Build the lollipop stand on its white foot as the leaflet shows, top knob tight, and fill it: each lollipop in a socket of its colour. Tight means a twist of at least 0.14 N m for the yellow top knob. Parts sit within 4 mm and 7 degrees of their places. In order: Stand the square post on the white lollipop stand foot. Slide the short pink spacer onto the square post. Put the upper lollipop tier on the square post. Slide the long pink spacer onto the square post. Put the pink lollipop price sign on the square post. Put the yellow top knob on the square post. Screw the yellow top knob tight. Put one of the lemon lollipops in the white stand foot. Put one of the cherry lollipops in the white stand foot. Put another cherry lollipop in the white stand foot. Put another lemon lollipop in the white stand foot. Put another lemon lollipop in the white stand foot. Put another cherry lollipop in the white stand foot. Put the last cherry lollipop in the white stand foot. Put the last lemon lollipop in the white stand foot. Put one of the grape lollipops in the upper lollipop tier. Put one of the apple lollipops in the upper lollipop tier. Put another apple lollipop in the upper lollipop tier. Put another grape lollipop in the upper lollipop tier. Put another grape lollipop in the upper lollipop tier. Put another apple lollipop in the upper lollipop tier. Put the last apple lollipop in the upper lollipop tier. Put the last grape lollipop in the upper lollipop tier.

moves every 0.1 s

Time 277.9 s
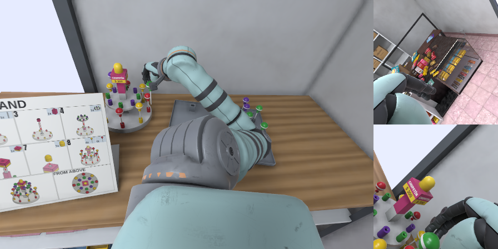C544 R474588385479594526442466574020t513523604i520554605m505556605e555594330 L401527162499600500600501492081t513510603i518411604m503410605e461519106 E415544

R450489489
R449489492
R449488496500501501500
R451488504
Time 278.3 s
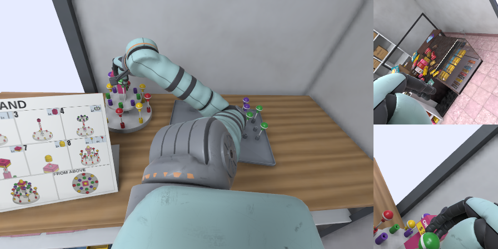C544 R451584383479594527443466575020t513523604i520554605m505556605e540588346 L401527162499600500600501492081t513510603i518411604m503410605e462519106 E415544

R453490514
R460494527
R468498535500500501500
R478507531
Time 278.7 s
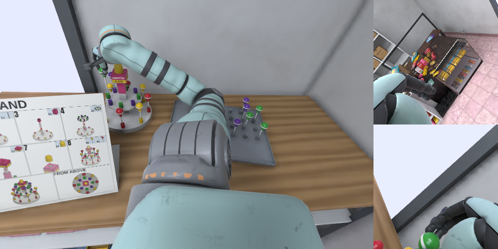C544 R435583395480594526443467575020t513523604i520554605m505556605e525581355 L401527162500600500600500492081t513510603i518411604m503410605e462519106 E415544

R485515523
R493516512
R499513503
R501507500
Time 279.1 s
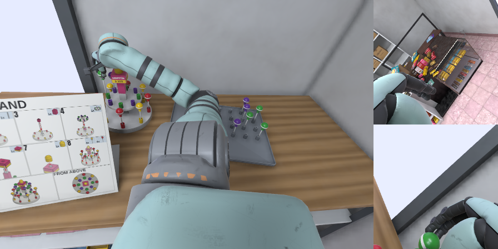C544 R431589399479594526443466575020t513523604i520554605m505556605e521583355 L401527162499600500600500492081t513510603i518411604m503410605e462519106 E415544

hold
hold
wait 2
R502499499
R503499499
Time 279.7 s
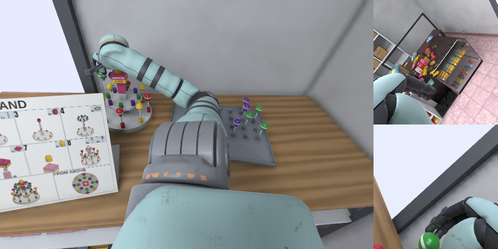C544 R431590399479594526443466575020t513523604i520554605m505556605e521584355 L401527162500600500600500492081t513510603i518411604m503410605e462519106 E415544

hold
R502498499500501500500
hold
hold
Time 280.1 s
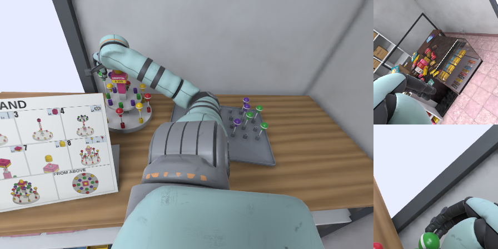C544 R432590399479594527444466576020t513523604i520554605m505556605e521584354 L401527162500600500600500492081t513510603i518411604m503410605e462519106 E415544

R500498500
R500498500502500500500
R500498500503500500500
R500499500504500499500
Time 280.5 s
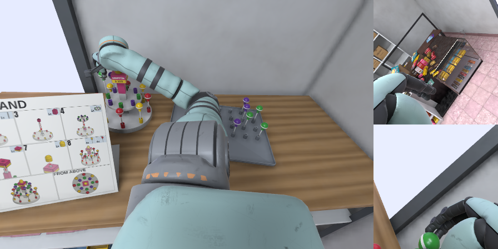C544 R431590400479593529444464575020t513523604i520554605m505556605e521584354 L401527162500600500600500492081t513510603i518411604m503410605e462519106 E415544

R500500501504500499500
R501502500
R501503499
R501503499
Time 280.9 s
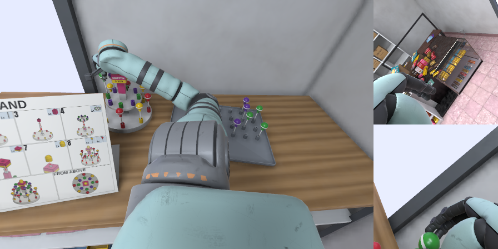C544 R431592400480593532443463574020t513523604i520554605m505556605e521585354 L401527162500600500600500492081t513510603i518411604m503410605e462519106 E415544

R501503500
R501503499501500501500
R501504498
R502504498501500500500
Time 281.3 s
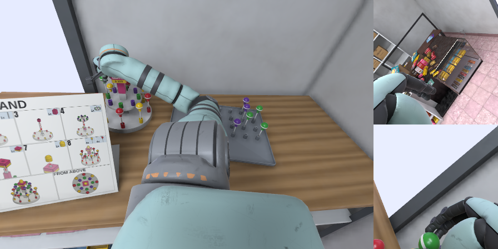C544 R431594400480592533444461573020t513523604i520554605m505556605e522587353 L401527162500600500600500492081t513510603i518411604m503410605e462519106 E415544

R501504498502500500500
R501504498
R501503498501500501500t501508498i499496499m500495498
R501502498t500503500i500499500m500498500
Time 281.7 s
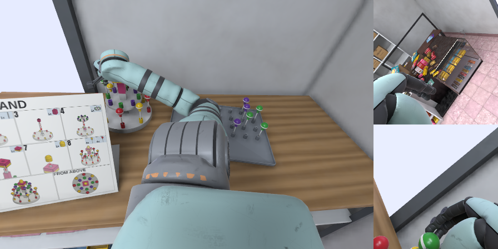C544 R431596399479591535444460572020t513522604i520554605m505556605e523589352 L401527162500600500600500492081t513510603i518411604m503410605e462519106 E415544

R501500499501500500500t500499500i500501500m500501500
Rt500499500i500501500m500502500
Rt500499500i500502500m500502500
Rt500498500i500503500m500502500
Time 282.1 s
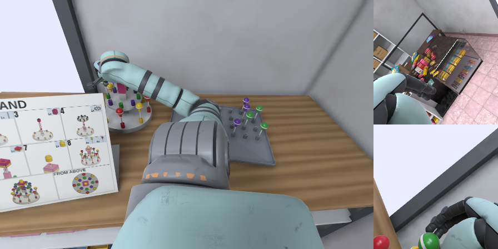C544 R431596399479591535444459572024t513520605i520556605m505558606e523589352 L401527162500600500600500492081t513510603i518411604m503410605e462519106 E415544

Rt500497500i500504500m500503500
Rm500503500
Ri500503500
hold
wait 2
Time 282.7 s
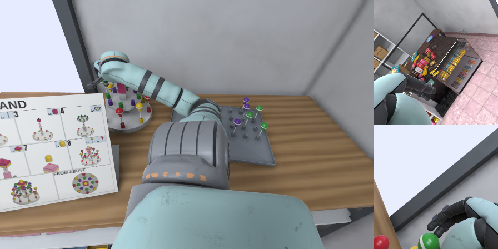C544 R431596399479591535444459572030t513518604i520561605m505561606e523589352 L401527162500600500600500492081t513510603i518411604m503410605e462519106 E415544

R503490496
R505481493t500498500i500502500m500502499
R505473494499502500500
R507467496498505500500
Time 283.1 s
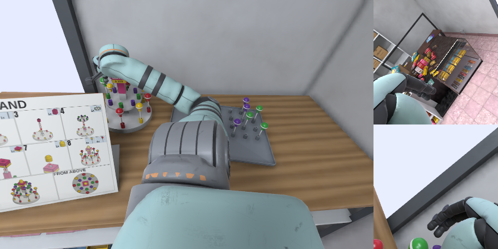C544 R433590398479591535445460573033t513517604i520562605m506562605e523587353 L401527162500600500600500492081t513510603i518411604m503410605e462519106 E415544

R516462496498508500500
R529462497498510500500
R541472498497511501500
R550485499497511501500
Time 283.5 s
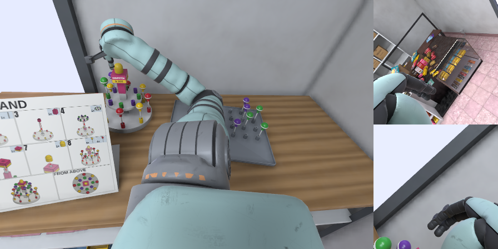C544 R444575397483592534456462581034t513516604i520563605m506563605e525583354 L401527162500600500600500492081t513510603i518411604m503410605e462519106 E415544

R554497500497512500500
R555505501497513500500
R554510502497513501500
R553512502497513501500
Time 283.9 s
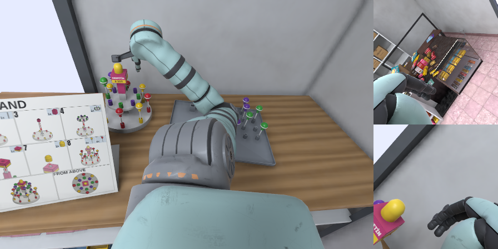C544 R464576397487594533470465588034t513516604i520563605m506563605e537589347 L401527162500600500600500492081t513510603i518411604m503410605e462519106 E415544

R553513502497514501500
R553514502497514501500
R554515501497514502500
R554515501497514502500
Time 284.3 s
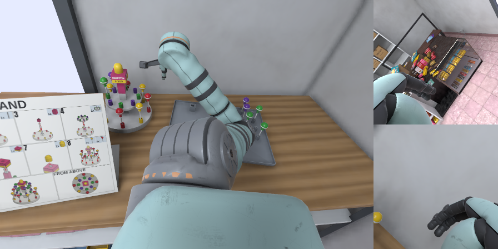C544 R490583398490595531491469595034t513516604i520563605m506563605e548595336 L401527162500600500600500492081t513510603i518411604m503410605e462519106 E415544

R554514502497514502500
R554514501497514502500
R553514500497514502500
R552514500498514502500
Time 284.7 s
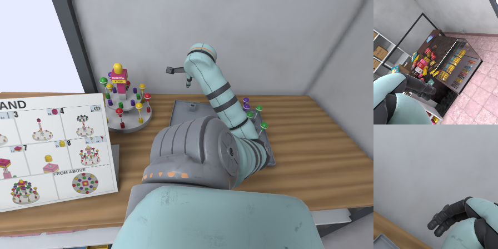C544 R513590399493596528512473595034t513516604i520563605m506563605e556600323 L401527162500600500600500492081t513510603i518411604m503410605e461519106 E415544

R553514499498514502500
R552514498498513503500
R552514497499513503500
R552514495499513503500
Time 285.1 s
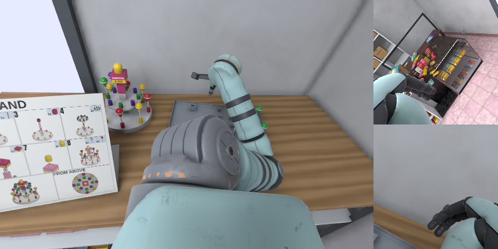C544 R536597398494596527532477592034t513516604i520563605m506563605e561602311 L401527162499600500600501492081t513510603i518411604m503410605e461519106 E415544

R552513493499513502500
R551513491499513502500
R550514488499512503500
R549514486499511503500
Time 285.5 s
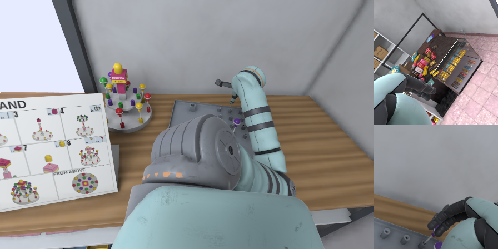C544 R556602395494596526548480585034t513516604i520563605m506563605e564603301 L401527162499600500600501492081t513510603i518411604m503410605e461519106 E415544

R545515486499510502500
R538515488500509502500e498505483
R525515493500507501500
R512514498500504500500
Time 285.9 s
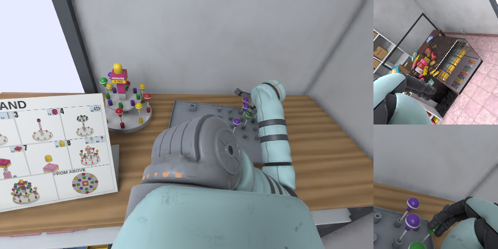C544 R576610389494596526561483577034t513516604i520563605m506563605e564605293 L401527162499600500600501492081t513510603i518411604m503410605e461519107 E415544

R503508501
hold
hold
hold
hold
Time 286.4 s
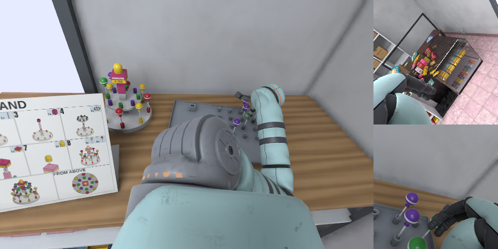C544 R577613390495596527562482576034t513516604i520563605m506563605e563605293 L401527162499600500600501492081t513510603i518411604m503410605e461519106 E415544

hold
R499499501
R498499501
R499499500
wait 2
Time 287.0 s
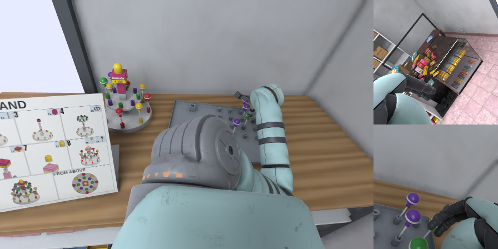C544 R576613390495596527562482576034t513516604i520563605m506563605e563606293 L401527162499600500600501492081t513510603i518411604m503410605e461519106 E415544

R500503501
R500508501
R499511502
R499511503t500503500i500497500m500498500
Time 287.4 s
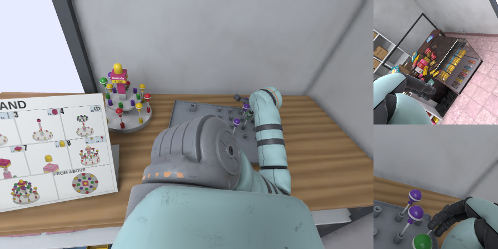C544 R576615390495596526562482576034t513516604i520563605m506563605e562607293 L401527162499600500600501492081t513510603i518411604m503410605e461519106 E415544

R500508503t500506500i500495500m500496500
R500504502
Rt500505500i500495500m500496500
Rt500504500i500495500m500496500
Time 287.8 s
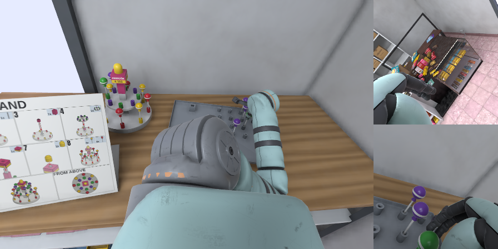C544 R576619391495596526562482576024t513521605i520558605m505559605e561608293 L401527162499600500600501492081t513510603i518411604m503410605e461519106 E415544

Rt500499500i500497500m500496500
Rt500501500i500499500m500501500
Rt501506498i499498499m500500499
Rt501511497i499497499m500498499
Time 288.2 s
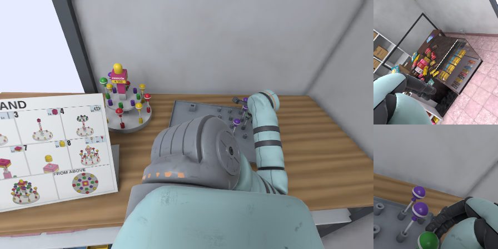C544 R576619391495596527562482576023t513521605i520556605m506558605e561608293 L401528162499600500600501492081t513510603i518411604m503410605e461519106 E415544

R499498500t501512497i499495499m500495499
R499490500t501510498i499494499
R499480500
R494471501499496500500i499494498
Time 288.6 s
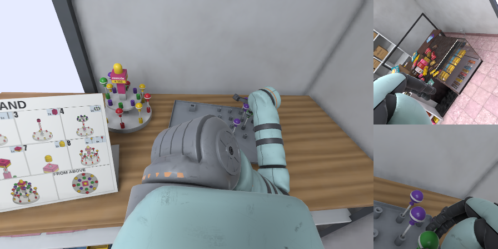C544 R576615391495596527562482576021t513523604i520556606m506557605e563606294 L401527162499600500600501492081t513510603i518411604m503410605e461519106 E415544

R487466502499490500500
R473467506500485500500
R461472508500483500500
R455478509499482500500e504491518
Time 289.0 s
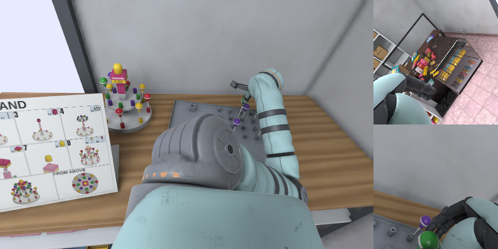C544 R564601393490596525546482587021t513523604i520556605m506557605e568600299 L401527162499600500600501492081t513510603i518411604m503410605e461519107 E415544

R454483510499481500500e501494520
R454487510500481500500
R454489510500481501500
R455491510500481501500
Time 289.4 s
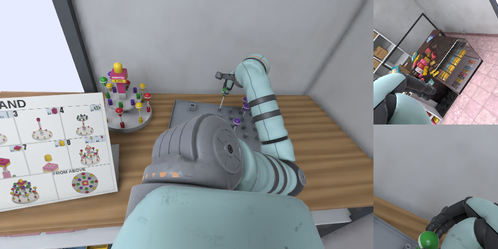C544 R544595397484597520520483597021t513523604i520556605m506557605e568596307 L401527162499600500600501492081t513510603i518411604m503410605e461519106 E415544

R456492509500481500500e493497522
R457492509500482500500
R457492509500482500500
R457492509500481501500
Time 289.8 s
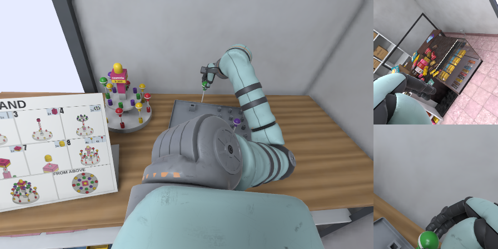C544 R525592401480597515492483598021t513523604i520556605m506557605e565594317 L401527162499600500600501492081t513510603i518411604m503410605e461519106 E415544

R457492509500481501500e487495526
R457492509500481500500e484496527
R458492509500482500500e484494527
R458492509500482500500e482493527
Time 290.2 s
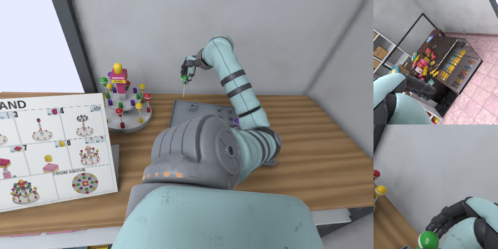C544 R506590405477597508464484592021t513523604i520556605m506557605e559591329 L401527162499600500600501492081t513510603i518411604m503410605e461519106 E415544

R458491508501481500500
R457491508501481501500
R456492509501482501500
R456492509501482500500e471490527
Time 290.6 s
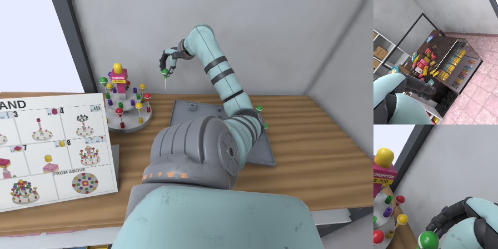C544 R486587409476597502440484578021t513523604i520556605m506557605e549586341 L401527162499600500600501492081t513510603i518411604m503410605e461519106 E415544

R455491509500482500500e468489526
R454492509500482500500e465487525
R453493509501482500500e463486523
R452495510501482500500e458485522
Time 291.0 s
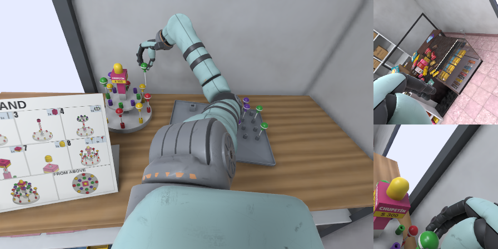C544 R466584413477597494420484558021t513523604i520556605m506557605e534580352 L401527162499600500600501492081t513510603i518411604m503410605e462519106 E415544

R452497510501482501500
R457502508501485501500
R467508506501488500500
R482512503501493500500
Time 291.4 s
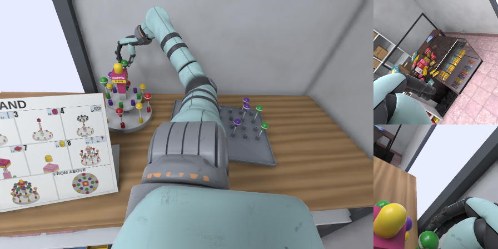C544 R447586416479597489408484537021t513523604i520556605m506557605e516574359 L401527162500600500600500492081t513510603i518411604m503410605e462519106 E415544

R495512500501497501500
R500507499
hold
hold
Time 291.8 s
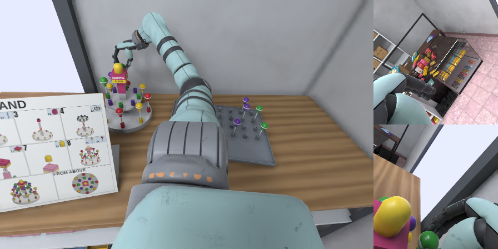C544 R445590417479597489408483535021t513523604i520556605m506557605e514576359 L401527162499600500600501492081t513510603i518411604m503410605e462519106 E415544

hold
hold
hold
R503497498
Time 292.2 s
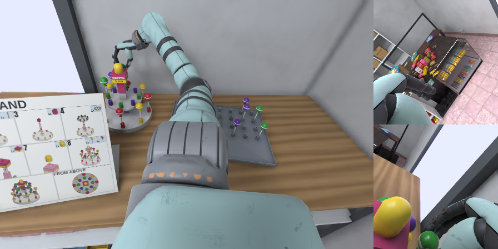C544 R445590417479597489408484535021t513523604i520556605m506557605e514576359 L401527162500600500600500492081t513510603i518411604m503410605e462519106 E415544

Rt500510497i500495499m499495498
hold
hold
Rt500508498i499496499m500496498
